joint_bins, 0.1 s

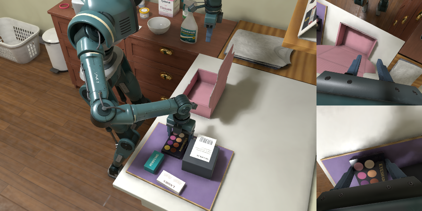R joints 45 56 -61 97 -115 82 -42, 437 -317 25, -1 0 -100, 98 -21 -1, 85. L joints 105 22 -92 87 -76 94 -114, 477 60 303, 0 0 -100, 0 100 0, 44. Torso joints 453. Base. Camera 560 -1064 1027, -19 66 -73, 96 27 -1

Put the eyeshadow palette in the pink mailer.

128 128 128 128 128 128 128 186 128 128 128 128 128 128 128 55 128 128 128 128
